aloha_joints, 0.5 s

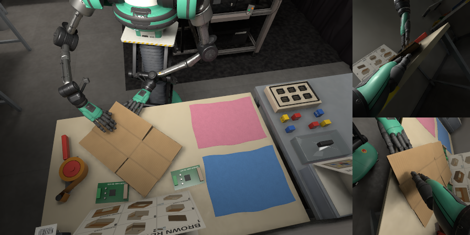R joints 26 40 -35 94 60 -72 -57, 463 -202 835, 11 -26 -96, 16 96 -24, 29, tips 56 104 74, 27 143 98, 5 153 103, -18 145 97, -39 120 88. L joints 2 25 -67 98 -65 -44 89, 333 -41 758, 49 -18 -85, -79 32 -52, 29, tips 56 -104 74, 26 -144 97, 3 -152 104, -18 -145 98, -40 -121 88. Torso joints 341. Base. Camera 903 270 1711, -51 -7 -86, -14 99 0
[0.034, 0.439, -1.172, 1.706, -1.142, -0.760, 1.559, 0.30, 0.056, -0.104, 0.074, 0.026, -0.144, 0.097, 0.003, -0.152, 0.104, -0.018, -0.145, 0.098, -0.040, -0.121, 0.088, 0.453, 0.700, -0.612, 1.642, 1.044, -1.254, -0.998, 0.30, 0.056, 0.104, 0.074, 0.027, 0.143, 0.098, 0.005, 0.153, 0.103, -0.018, 0.145, 0.097, -0.039, 0.120, 0.088, 0.341, 0.000, 0.000, 0.000]

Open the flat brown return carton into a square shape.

[0.040, 0.439, -1.162, 1.697, -1.154, -0.755, 1.586, 0.35, 0.055, -0.103, 0.074, 0.027, -0.145, 0.095, -0.001, -0.164, 0.085, -0.018, -0.145, 0.098, -0.040, -0.122, 0.086, 0.491, 0.670, -0.655, 1.589, 1.001, -1.289, -1.003, 0.14, 0.056, 0.104, 0.075, 0.027, 0.143, 0.097, 0.013, 0.136, 0.117, -0.018, 0.145, 0.097, -0.040, 0.122, 0.085, 0.340, -0.063, -0.020, 0.000]
